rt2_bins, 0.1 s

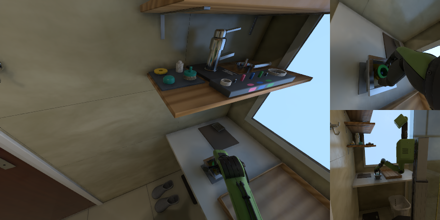R 411 -278 78, -5 -20 -98, 98 -20 -1, 27, tips 15 17 125, 15 74 125, 6 44 63, -10 43 56. Base. Camera 135 0 680, 78 1 -63, 1 -100 0

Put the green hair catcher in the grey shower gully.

0 128 127 127 131 127 123 225 128 128 128 128 128 128 128 128 128 128 128 128 128 128 128
